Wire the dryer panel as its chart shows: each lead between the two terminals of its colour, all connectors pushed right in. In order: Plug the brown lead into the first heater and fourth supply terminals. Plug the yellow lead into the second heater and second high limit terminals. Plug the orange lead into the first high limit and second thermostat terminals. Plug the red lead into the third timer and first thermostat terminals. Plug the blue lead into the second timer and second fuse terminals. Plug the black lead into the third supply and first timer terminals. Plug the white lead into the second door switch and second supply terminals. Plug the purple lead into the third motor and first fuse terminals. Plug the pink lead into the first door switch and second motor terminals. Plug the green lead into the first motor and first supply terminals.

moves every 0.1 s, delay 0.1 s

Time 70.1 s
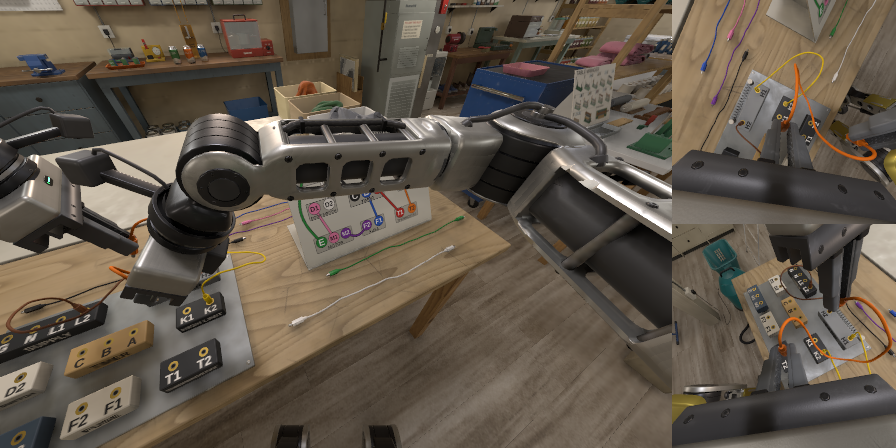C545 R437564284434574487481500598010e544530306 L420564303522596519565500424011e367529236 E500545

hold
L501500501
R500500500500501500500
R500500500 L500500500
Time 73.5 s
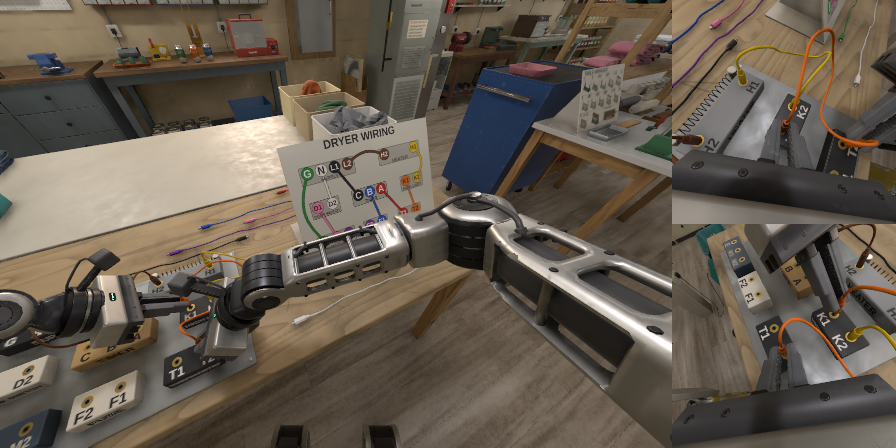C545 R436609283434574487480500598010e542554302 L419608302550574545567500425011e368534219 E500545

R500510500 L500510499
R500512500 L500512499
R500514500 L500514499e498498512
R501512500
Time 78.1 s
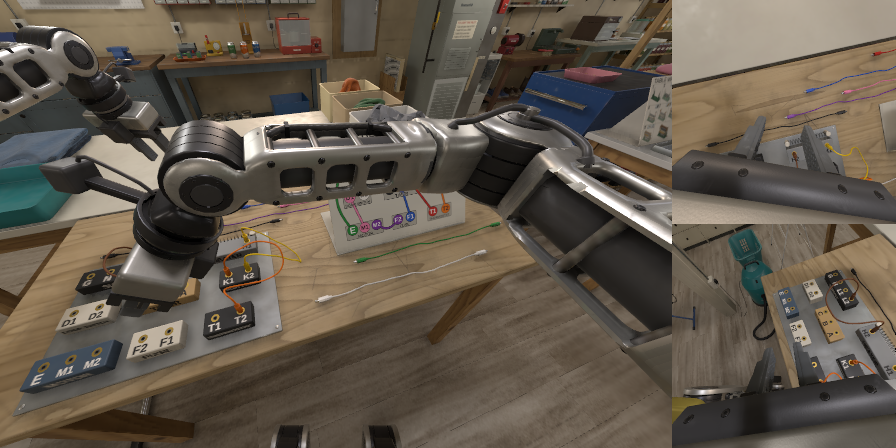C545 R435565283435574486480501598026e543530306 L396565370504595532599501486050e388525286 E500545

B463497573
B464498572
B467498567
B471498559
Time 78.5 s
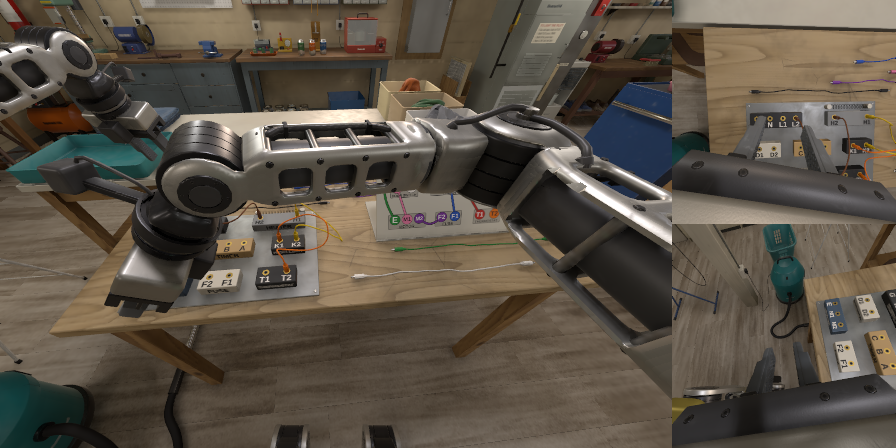C545 R434565283435574486480501598026e543530306 L395565370504595532599501486050e388525287 E500545

B477499548
R501500501 B483499535
R501500502 L501501502 B490500520
L502501502 B499500506
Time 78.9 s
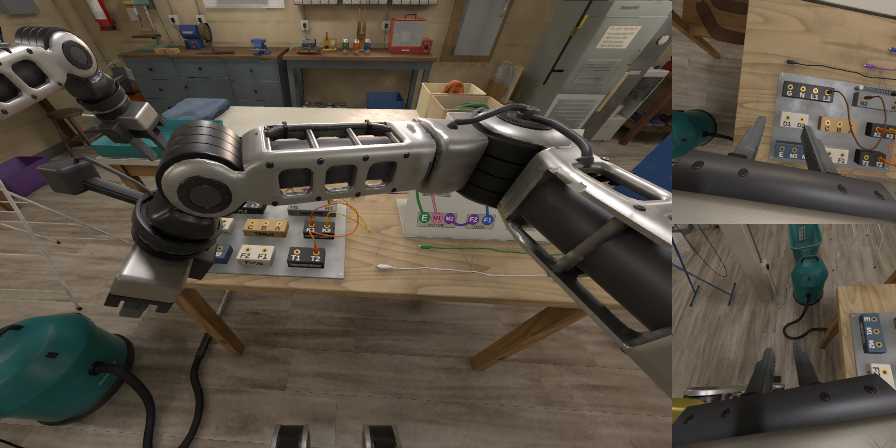C545 R434565283435575486480501598026e541530306 L396565370504595532599501486050e386525283 E500545

B511500492
L501501502 B524499480
B537499470
R501501502 L502501503 B548499463
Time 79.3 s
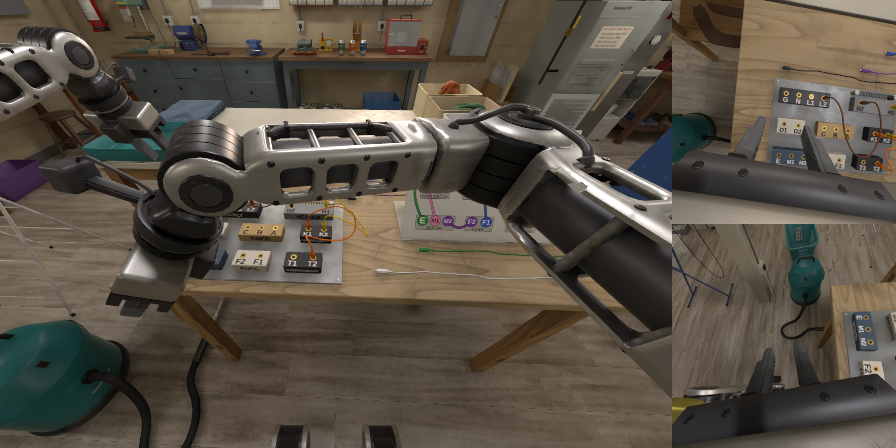C545 R435565283435575486480501598026e540530305 L396565370504595532599501486050e385525279 E500545

R501501502 B557498456
B561497452
B562497451
B559498454
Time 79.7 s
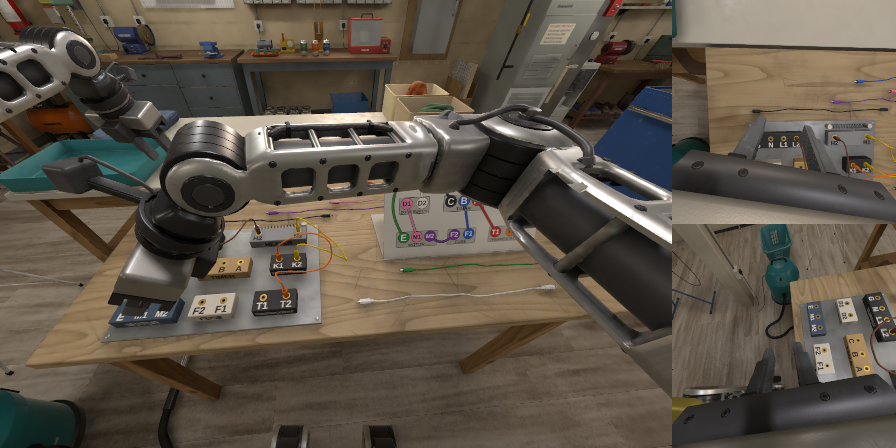C545 R435565283435574486480501598026e539530303 L396566371504595532599501486050e385525277 E500545

B553498458
B544498465
B532499474
B519500485
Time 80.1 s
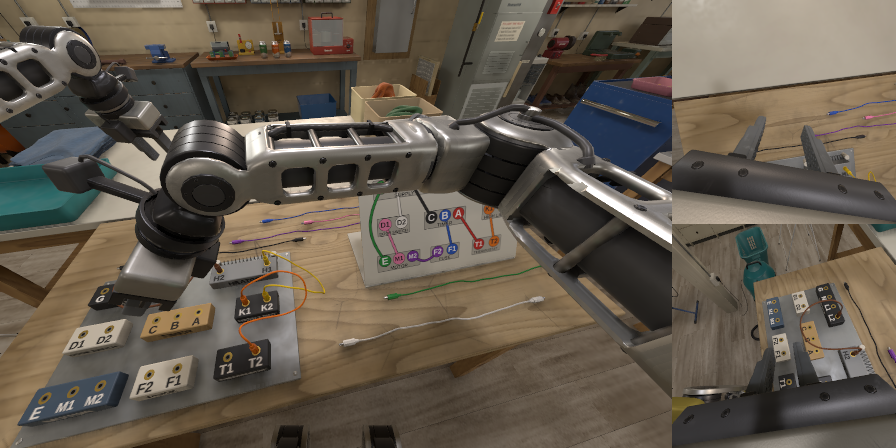C545 R435565283435574486480501598026e540530304 L396566370504595531599501486050e386525279 E500545

L498499497 B506500493
R499499498 B499500490
B496500477
L502500501 B496500462
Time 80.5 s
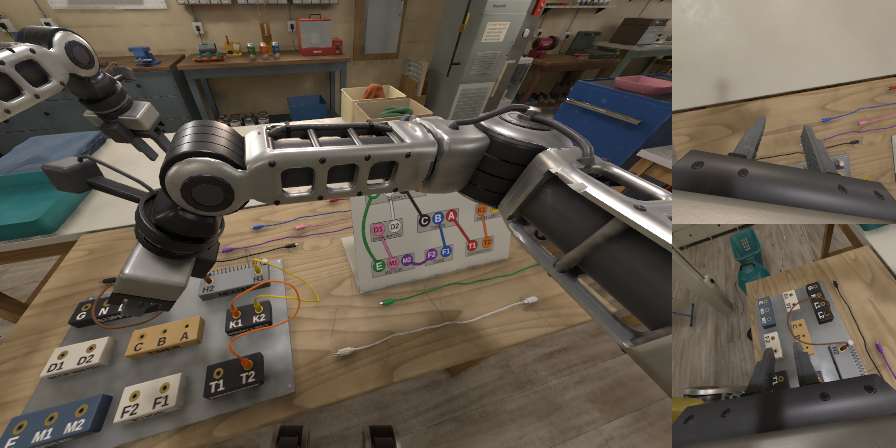C545 R435565283435574486480501598026e540530307 L396565370504595532599501486050e386525282 E500545

B496500449
R501500501 L502500501 B495500439
R501500500 B494501431
B493501427
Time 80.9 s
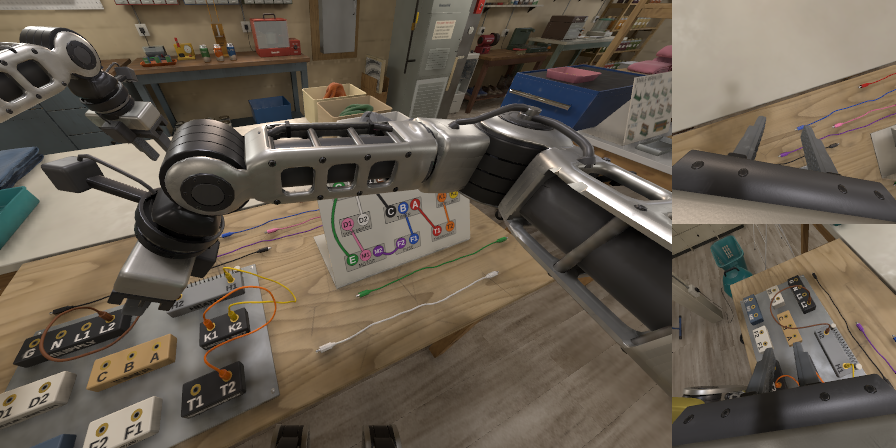C545 R435565283435574486480501598026e539530307 L396566371504595532599501486050e385525280 E500545

B493501425
L500499500 B493500426
B494500429
B494500436
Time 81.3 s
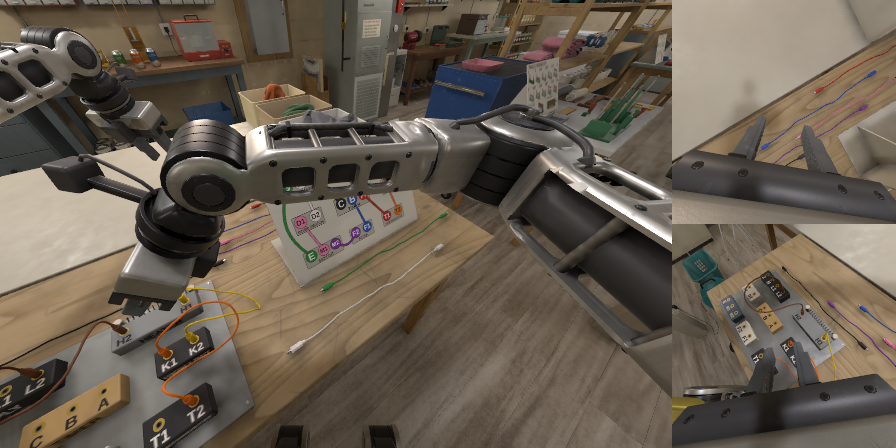C545 R435565283435574486480501598026e539530307 L397565371504595531599501486050e385525280 E500545

B495501445
B496501456
L499501499 B497500469
L498501499 B499500483
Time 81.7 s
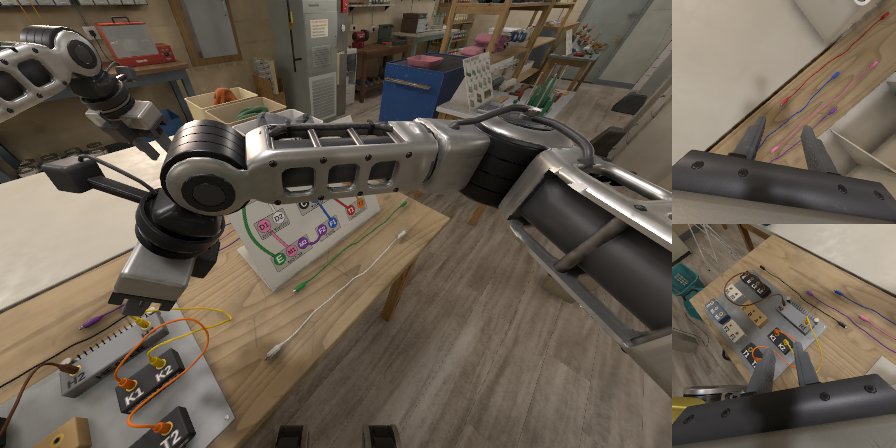C545 R435565283435574486480501598026e540530306 L397565371503595532599501486050e386525282 E500545

R499500499
L498500500
L499500500
hold
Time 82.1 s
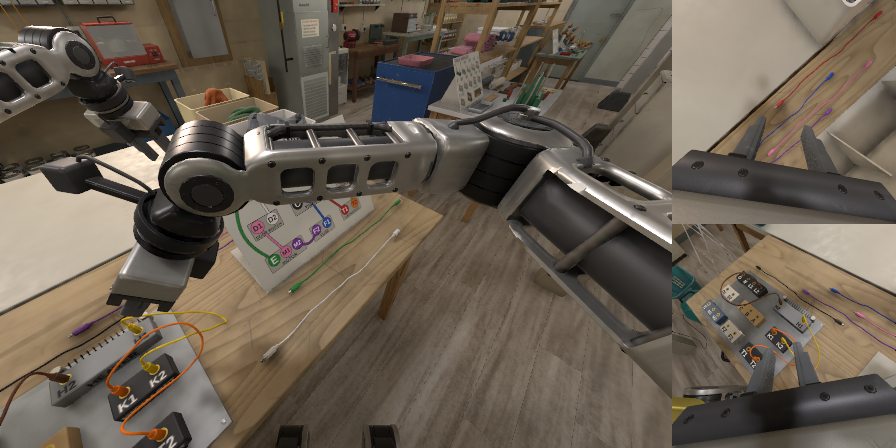C545 R435565283435574486480501598026e541530306 L396566370504595532599501486050e386525282 E500545

hold
hold
L500519498
L500538496501500499500
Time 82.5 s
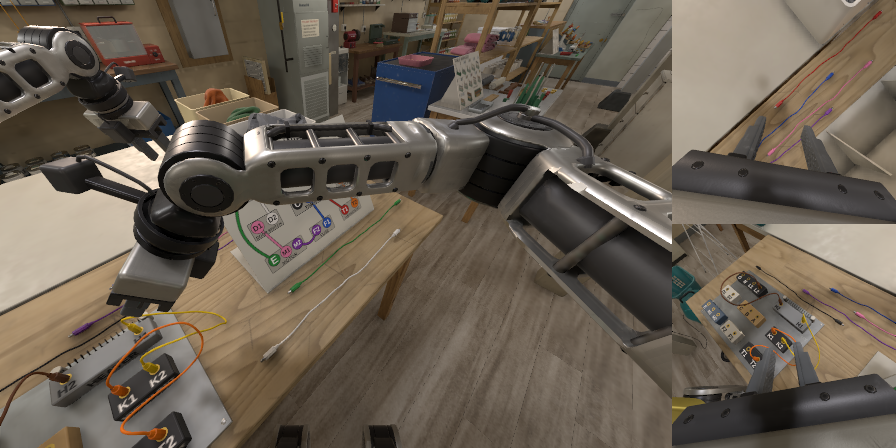C545 R435565283435574486480501598026e541530306 L396566370504595532599501486050e386525282 E500545

L500554497
L500558499502499499500
L501555499
L500545499e501514500
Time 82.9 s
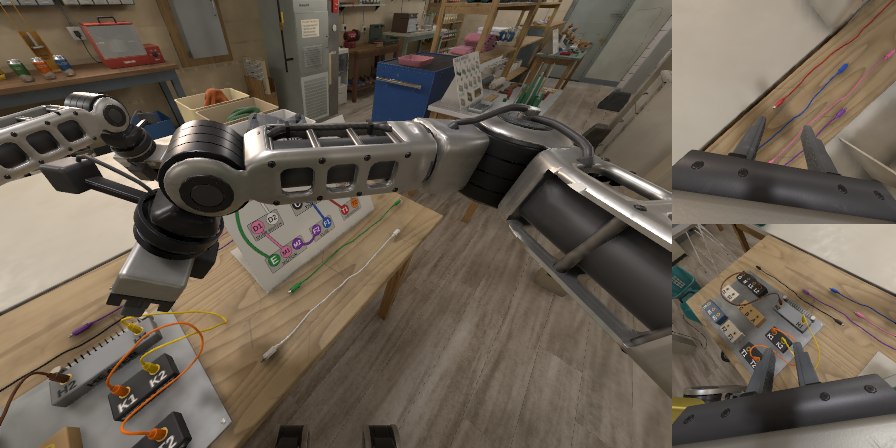C545 R435565283435574486480501598026e541530306 L396589369504594533599500487050e384534280 E500545

L500534500
L500524500
L500512500
hold
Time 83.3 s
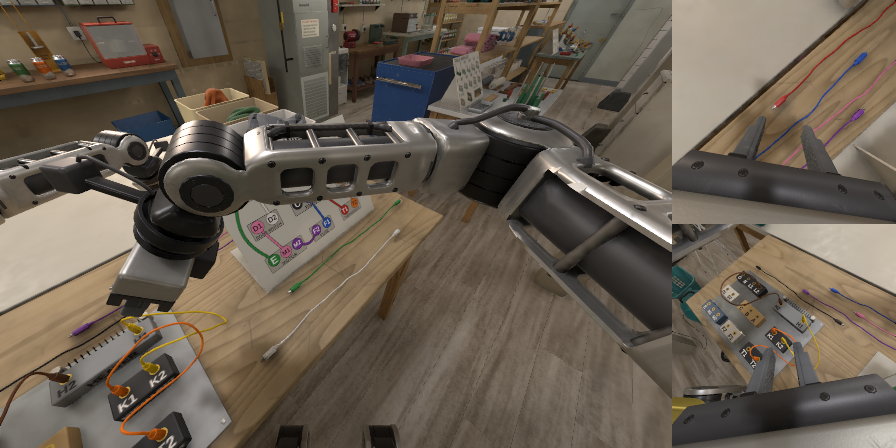C545 R435565283435574486480501598026e541530306 L396602369504594534599500487050e385539280 E500545

hold
L500500500
hold
hold
L499500500
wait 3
L501510507500502500482
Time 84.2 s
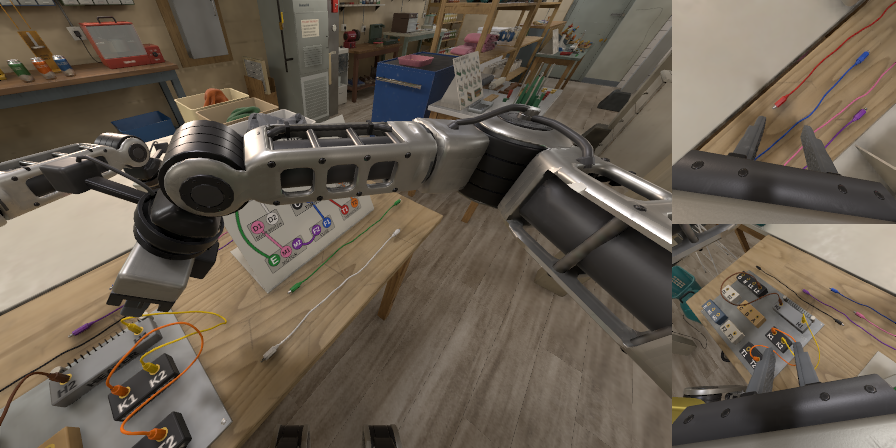C545 R435565283435574486480501598026e541530306 L396602369504594534599500487050e385539280 E500545

L501520515500504500500
L502526517500504500500
L501525515500503500500
L501523512501503500500
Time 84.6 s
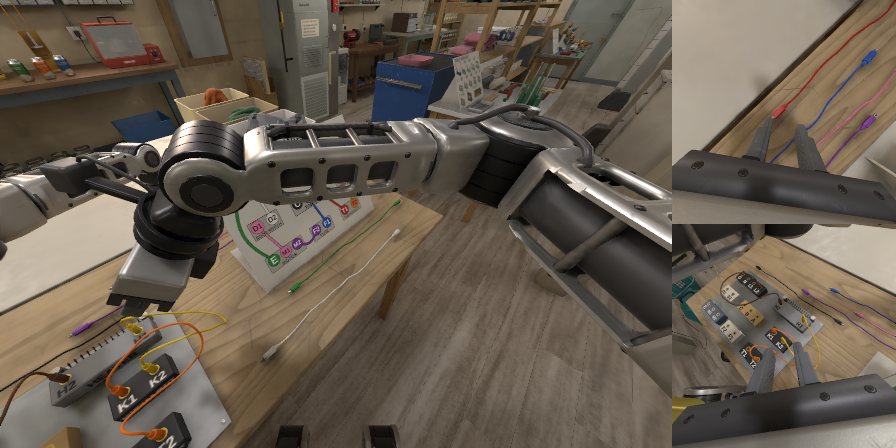C545 R435565283435574486480501598026e541530306 L396611375506594533598500482032e390543285 E500545

L501521509
L500519506500501501500
L500516504
L500513503
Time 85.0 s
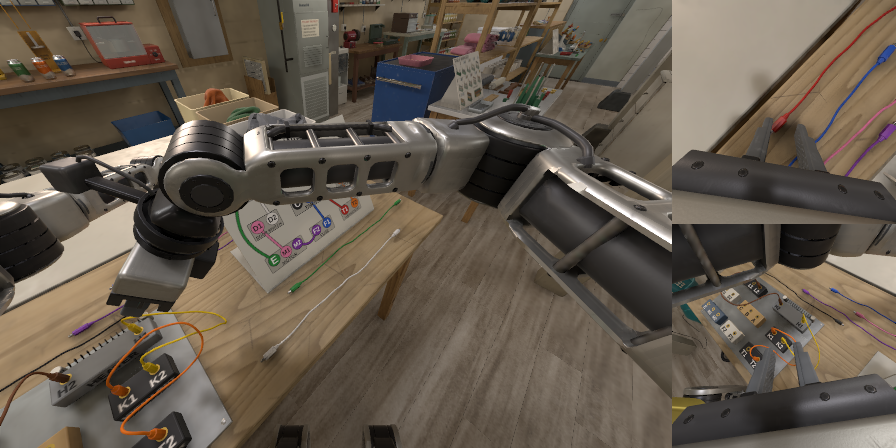C545 R435565283435574486480501598026e541530306 L397619378507594533598500480032e398549290 E500545

L500511501
hold
L500502500
hold
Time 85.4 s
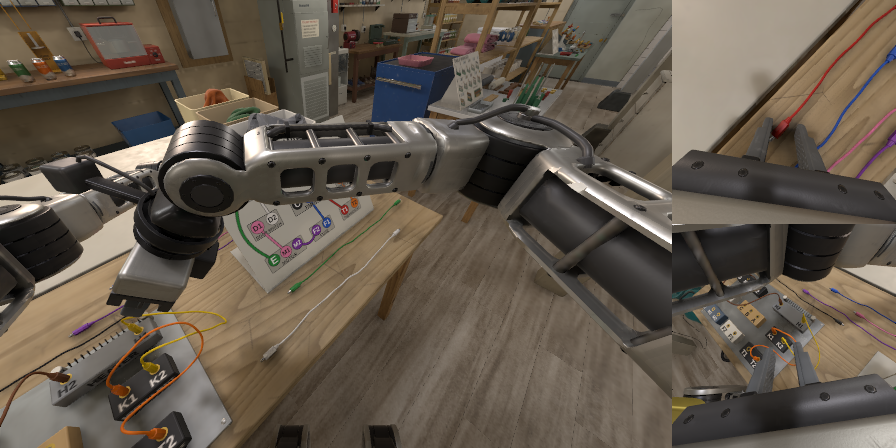C545 R435565283435574486480501598026e541530306 L396622379507594533598500480032e402551292 E500545

L500503500500500500468
hold
hold
hold
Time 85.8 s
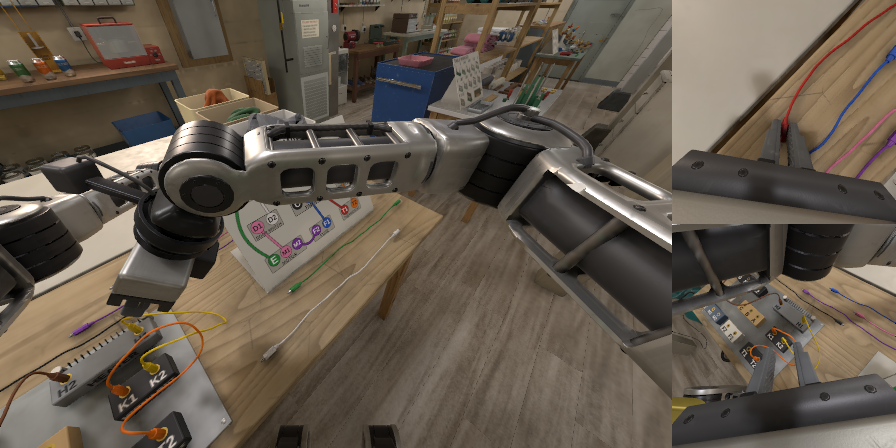C545 R435565283435574486480501598026e541530306 L397622379507594534598500480011e402551292 E500545

hold
hold
hold
L492491489500501500500
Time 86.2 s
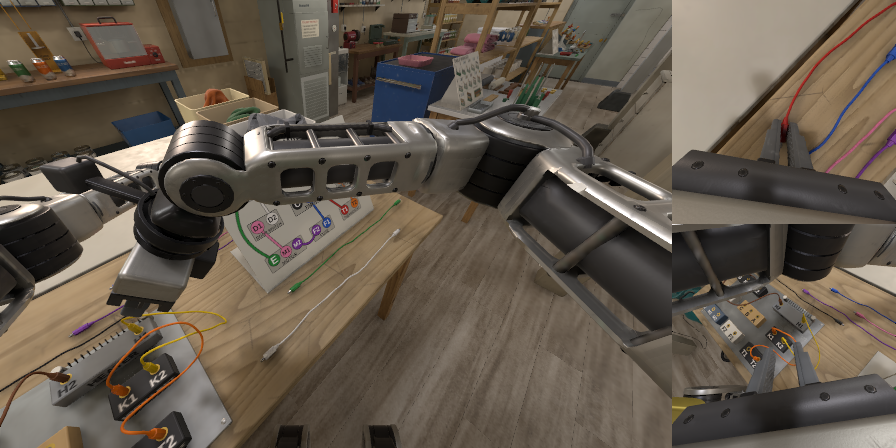C545 R435565283435574486480501598026e541530306 L397622379507594534598500480011e402551292 E500545

L484480477500503500500
L476474465500504499500e452480463
L473476458500504499500
L469482452500505499500
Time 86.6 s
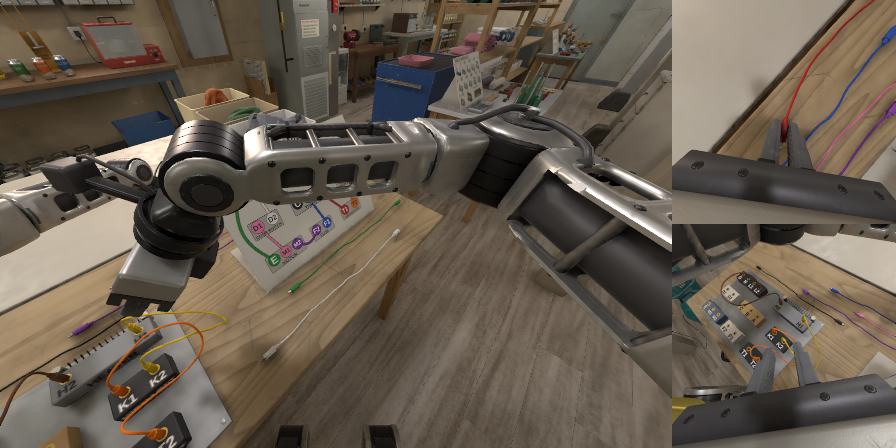C545 R435565283435574486480501598026e541530306 L389614368508594534597500476011e388546282 E500545

L467488449499506500500
L465493447499506500500
L465495447500505499500
L464498447500505499500
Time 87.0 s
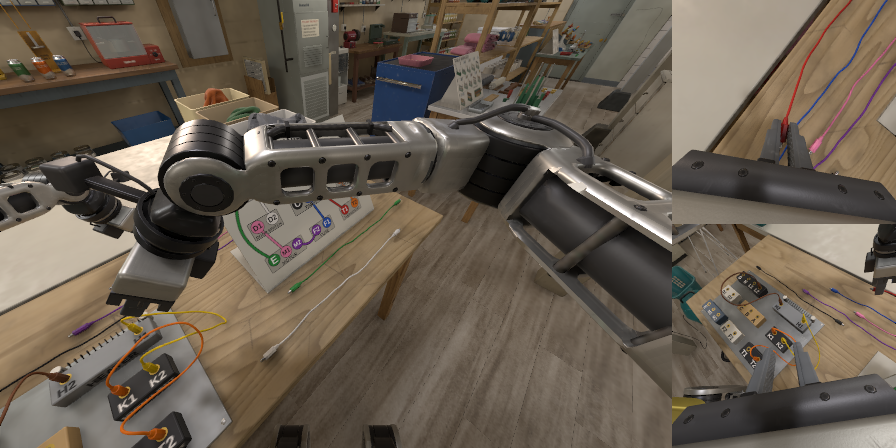C545 R435565283435574486480501598026e541530306 L375610347511594533595500468011e373540262 E500545

L463500449500505500500
L463503451499505500500
L463505453499505500500
L463506455500504500500
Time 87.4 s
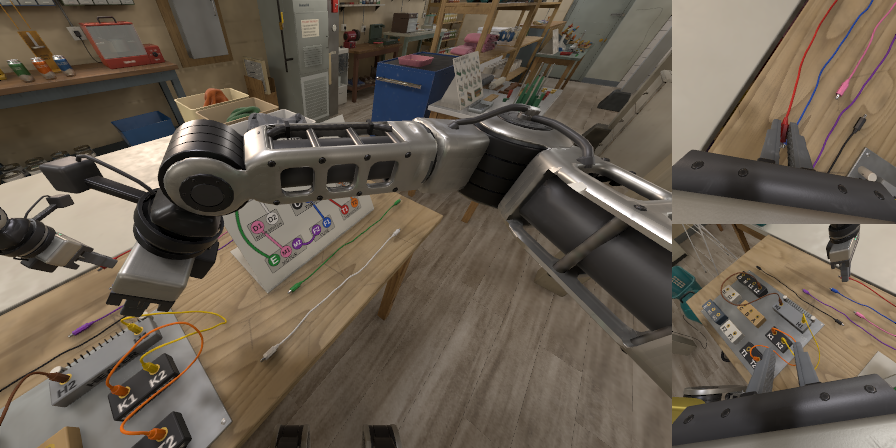C545 R435565283435574486480501598026e541530306 L360610325513594532592500461011e367535243 E500545

L463507456500504500500
L464508458500504500500
L465508461500503500500
L466509462500503500500
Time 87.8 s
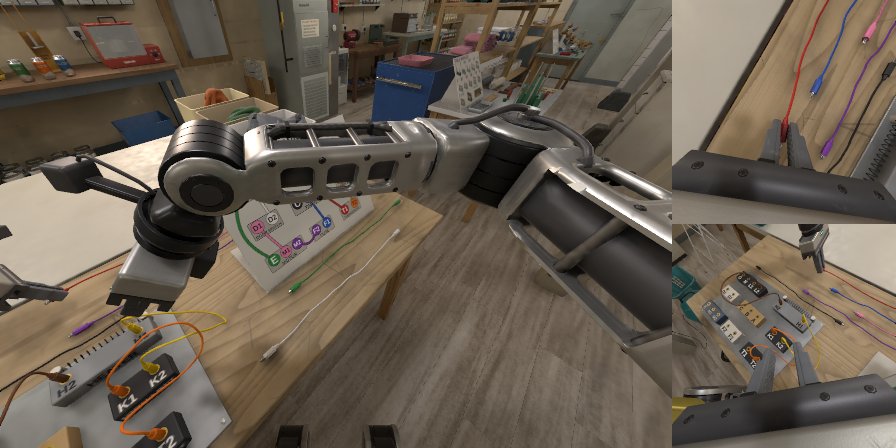C545 R435565283435574486480501598026e541530306 L344613307515594531590500456011e366530233 E500545

L467510464500503500500
L468510466500503500500
L471510469499503500500
L475510473499503501500
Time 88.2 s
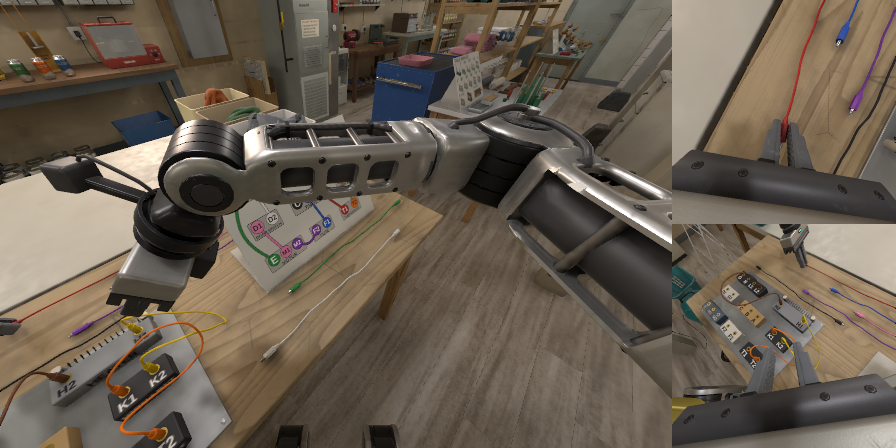C545 R435565283435574486480501598026e541530306 L330617291517594530588500452011e366530231 E500545

L479509478500502501500
L484508484
L490507489500501500500
L495504494
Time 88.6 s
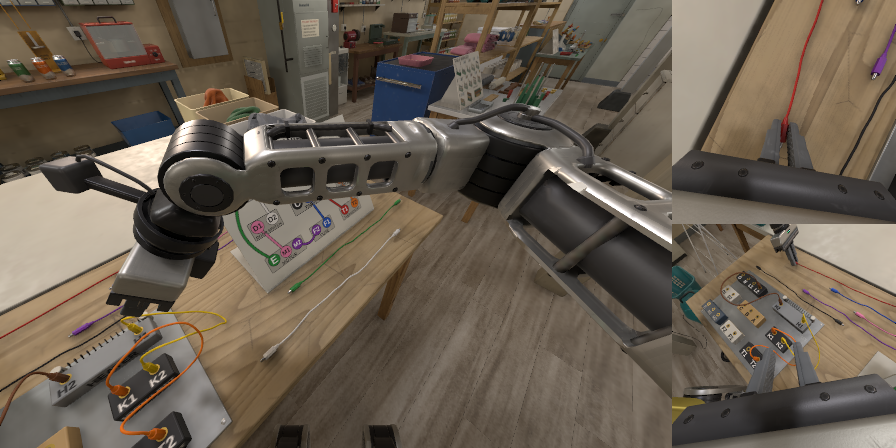C545 R435565283435574486480501598026e541530306 L323621283517594530587500450011e366533234 E500545

hold
hold
hold
L500500501500500500515
hold
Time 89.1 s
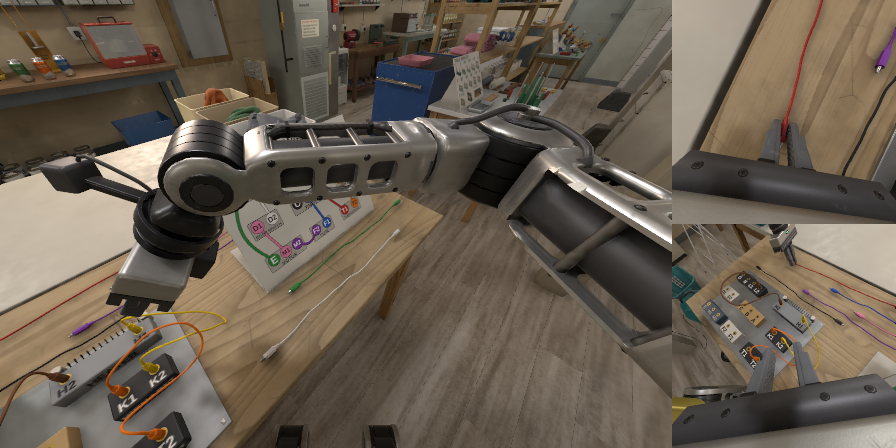C545 R435565283435574486480501598026e541530306 L322622282517594530586500450011e366534235 E500545

hold
hold
L500497499
R501498500 L499480497
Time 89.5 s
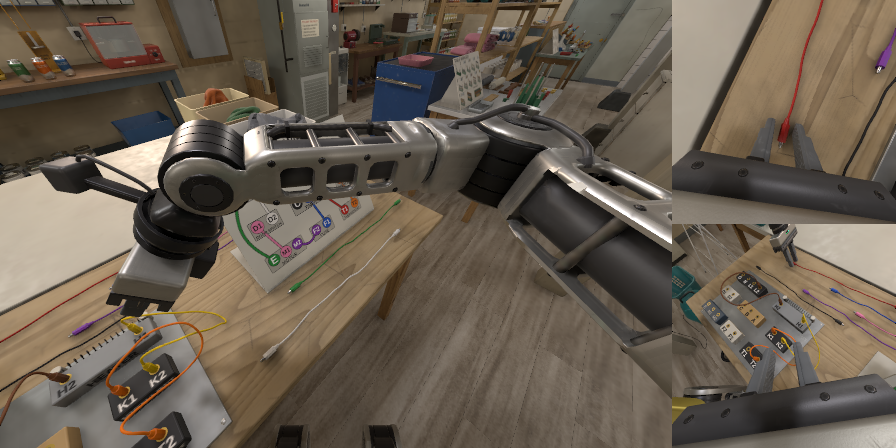C545 R435565283435574486480501598026e541530306 L322622282517594530586500450026e366534235 E500545

R501496500501500500500 L497459495
R502495500 L496443494500500500500e500480471
R502495500 L496437494
R501495501 L496436494
